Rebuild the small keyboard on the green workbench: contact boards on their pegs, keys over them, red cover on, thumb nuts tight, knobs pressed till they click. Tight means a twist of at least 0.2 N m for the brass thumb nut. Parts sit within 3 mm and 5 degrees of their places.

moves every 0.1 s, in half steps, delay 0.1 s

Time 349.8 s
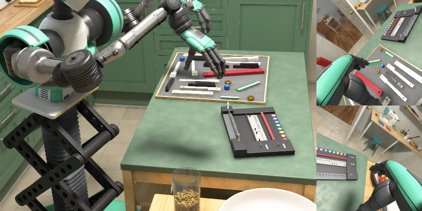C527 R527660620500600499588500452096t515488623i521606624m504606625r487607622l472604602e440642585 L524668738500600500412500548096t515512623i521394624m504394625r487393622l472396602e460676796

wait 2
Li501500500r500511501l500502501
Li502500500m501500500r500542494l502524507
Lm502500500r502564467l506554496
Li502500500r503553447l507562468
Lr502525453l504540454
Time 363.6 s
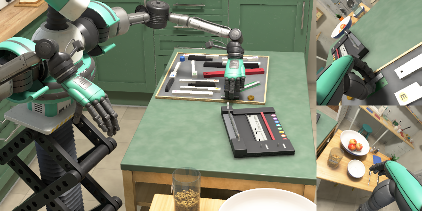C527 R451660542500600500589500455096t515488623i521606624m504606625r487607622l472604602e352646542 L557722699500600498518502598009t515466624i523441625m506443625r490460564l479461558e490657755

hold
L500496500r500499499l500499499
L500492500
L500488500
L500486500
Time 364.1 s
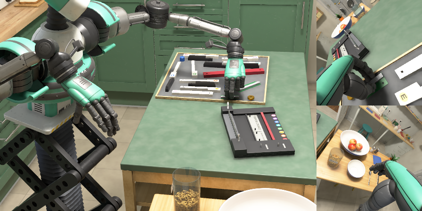C527 R451660542500600500589500455096t515488623i521606624m504606625r487607622l472604602e352646542 L557721699500600498518502598009t515466624i523441625m506443625r490459562l478460556e490657755

L500484500
L500482500
L500480500
L500480500
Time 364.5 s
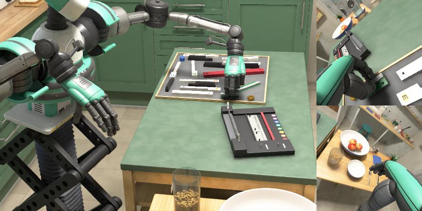C527 R451660542500600500589500455096t515488623i521606624m504606625r487607622l472604602e352646542 L557718699500600498518502598009t515466624i523441625m506443625r490459561l478460556e490656755

L500480500
L500482500
L500488500
hold
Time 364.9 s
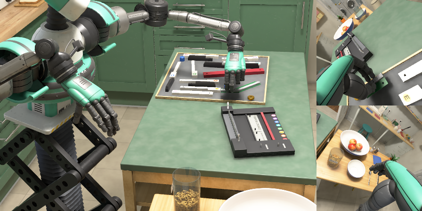C527 R451660542500600500589500455096t515488623i521606624m504606625r487607622l472604602e352646542 L557714699500600498518502598009t515466624i523441625m506443625r490459561l478460556e490655756

hold
hold
L500480498
L501462492500494500500
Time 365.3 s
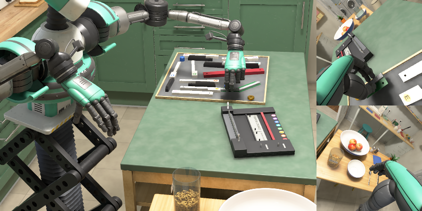C527 R451660542500600500589500455096t515488623i521606624m504606625r487607622l472604602e352646542 L557713699500600498518502598009t515466624i523441625m506443625r490459561l478460556e490655756

L505458470500474500500
L511470449500452500500
L519482427498438500500
L522492412500432500500e507488495
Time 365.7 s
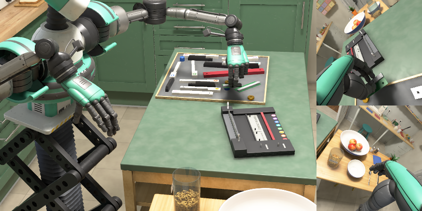C527 R451660542500600500589500455096t515488623i521606624m504606625r487607622l472604602e352646542 L558706691500600498494502600009t515466624i523441625m506443625r490459561l478460556e488654757

L523498402500430500500e518490482
L523498398498432498500
L524500396498432498500
L524500396498434498500
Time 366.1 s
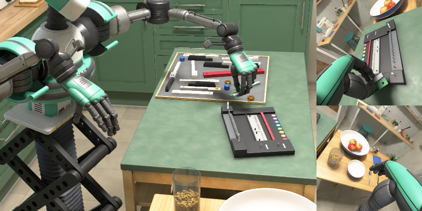C527 R451660542500600500589500455096t515488623i521606624m504606625r487607622l472604602e352646542 L564706668500600499442501581009t515466624i523441625m506443625r490459561l478460556e494652751

L524498394500434498500
L524500394500436498500
L526504392500436498500
L526510394500438498500e545496378
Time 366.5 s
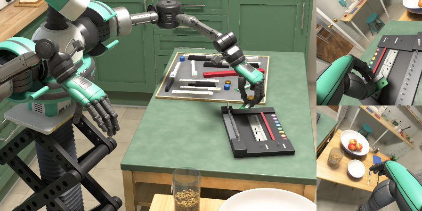C527 R451660542500600500589500455096t515488623i521606624m504606625r487607622l472604602e352646542 L569706649501600499414501551009t515466624i523441625m506443625r490459561l478460556e502652738

L523516404500440498500e533498377
L520522417502444498500t499497499e521506377
L514530437502452498500e510512394
L510536455502462498500
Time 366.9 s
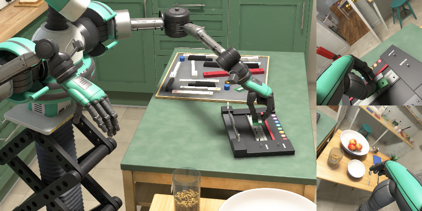C527 R451660542500600500589500455096t515488623i521606624m504606625r487607622l472604602e352646542 L573710628501600500400501508009t515466624i523441625m506443625r490459561l478460556e510653707

L506536476500478498500
L501530490500492498500
L500518500
L500506500
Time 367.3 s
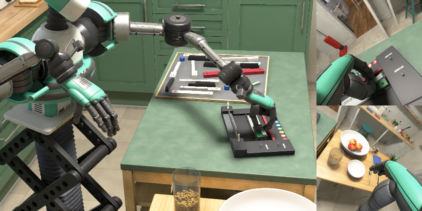C527 R451660542500600500589500455096t515488623i521606624m504606625r487607622l472604602e352646542 L574716625502600500400502498009t515466624i523441625m506443625r490459561l478460556e509655701

hold
hold
L502506500502502500500
L506510501502506500500
L504514500502504500500
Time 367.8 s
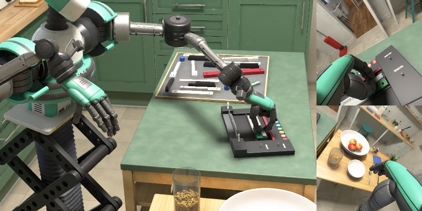C527 R451660542500600500589500455096t515488623i521606624m504606625r487607622l472604602e352646542 L575717625502600501400502499009t515466624i523441625m506443625r490459561l478460556e509656700

L502514502
L500512502
L500508502
L500506500
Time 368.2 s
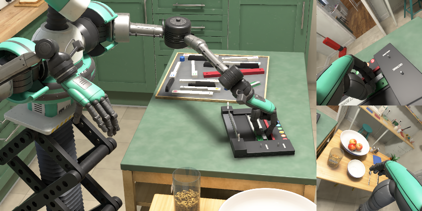C527 R451660542500600500589500455096t515488623i521606624m504606625r487607622l472604602e352646542 L575720625502600502400502500009t515466624i523441625m506443625r490459561l478460556e509657700

L500504500
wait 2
Lt500498500m500501500
Lt500499500
Lt500501500i500499500m500499500
Lt500501500i500498500m500499500
Lt500502500i500497500m500498500
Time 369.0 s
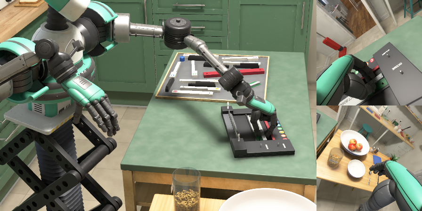C527 R451660542500600500589500455096t515488623i521606624m504606625r487607622l472604602e352646542 L575721625502600501400502500010t515467624i523441625m507442626r490459561l478460556e509658699

Lt500502500m500498500
Lt500502500
Lt500502500
Lt500502500
Lm500499500
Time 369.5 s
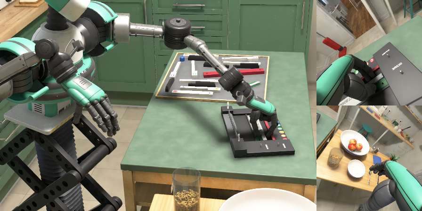C527 R451660542500600500589500455096t515488623i521606624m504606625r487607622l472604602e352646542 L575721625502600501400502500015t515469624i523438625m507440626r490459561l478460556e509658699

hold
Lt500499500
Lt500499500
Lm500499500
hold
L500496500
L500480500
L500462504500502500500m500497500r500500501l500500501
L500440518500506500500i500499500m500498500r500500502l500500502e503470528
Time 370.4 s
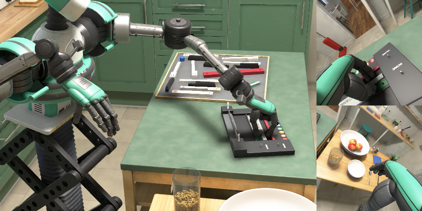C527 R451660542500600500589500455096t515488623i521606624m504606625r487607622l472604602e352646542 L575719625502600502400502500015t515469624i523438625m507439625r490459561l478460556e509657700

L500430540500512502500t500502500i500497500m500496500r500501503l500501502e503464553
L503442575500520502500r500501503l501501502e496472592
L503468605500530500500r500500502e487486619
L503488621500534500500e474496630
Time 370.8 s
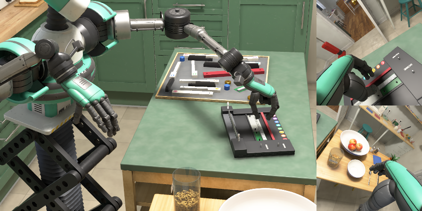C527 R451660542500600500589500455096t515488623i521606624m504606625r487607622l472604602e352646542 L576707634502600501400502509020t514470624i523436625m507435625r490460564l478461558e509651711

L503498625500534502500r500500501l500500501e465502621
L505500623500534502500e458504609
L503500621498536500500e453504598
L503500621498536500500e448504590
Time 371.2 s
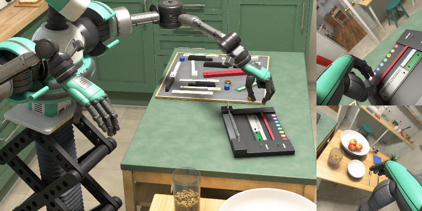C527 R451660542500600500589500455096t515488623i521606624m504606625r487607622l472604602e352646542 L576705659502600501406502533021t514471624i523435625m507435625r490460566l479461559e503651737

L503500623500534500500e449502574
L505500623500534502500
L505500623500536502500
L503504621500536500500
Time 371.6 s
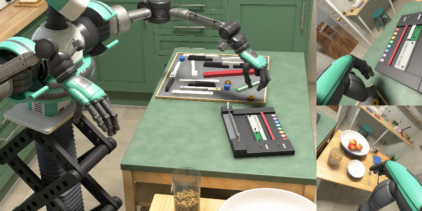C527 R451660542500600500589500455096t515488623i521606624m504606625r487607622l472604602e352646542 L577705685502600499417502556021t514471624i523435625m507435625r490460566l479461560e492651753

L503504617500534500500
L502512609500530500500
L503518595500528500500
L503526573500522500500
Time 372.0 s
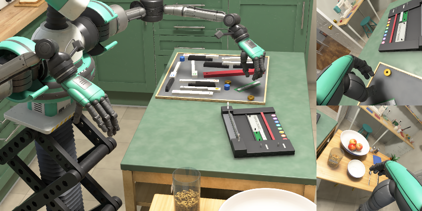C527 R451660542500600500589500455096t515488623i521606624m504606625r487607622l472604602e352646542 L578707710502600498433502575021t514471624i523435625m507435625r490460566l479461560e485652760

L501534552500516502500
R500500500 L499534530502510502500
L501528512
L500516502
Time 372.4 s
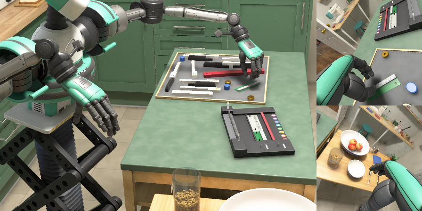C527 R451660542500600500589500455096t515488623i521606624m504606625r487607622l472604602e352646542 L578714722501600498444502583021t514471624i523435625m507435625r490460566l479461560e486654759

hold
L498500500
hold
L500502500
L500514500
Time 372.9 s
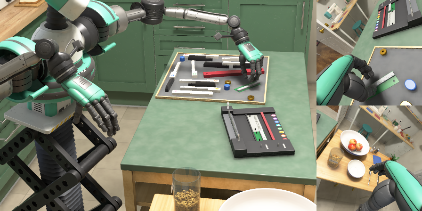C527 R451660542500600500589500455096t515488623i521606624m504606625r487607622l472604602e352646542 L578715722501600498444502583021t514471624i523435625m507435625r490460566l479461560e486654759

L500524502
L500526502500500498500
L500524500
L498518500
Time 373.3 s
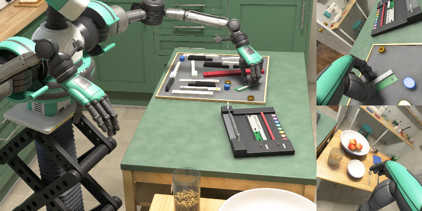C527 R451660542500600500589500455096t515488623i521606624m504606625r487607622l472604602e352646542 L578719722501600498444502583021t514471624i523435625m507435625r490460566l479461560e486655759

L500512500
L500506500
hold
hold
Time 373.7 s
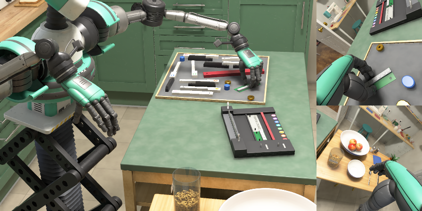C527 R451660542500600500589500455096t515488623i521606624m504606625r487607622l472604602e352646542 L578722722502600498444502583021t514471624i523435625m507435625r490460566l479461560e486656759

Lt501498500i500502500m500503500
Lt501496500i500504500m500505500
Li500504500m500505500
Lt501496500i500505500m500505500
Lt500496500i500505500m500505500
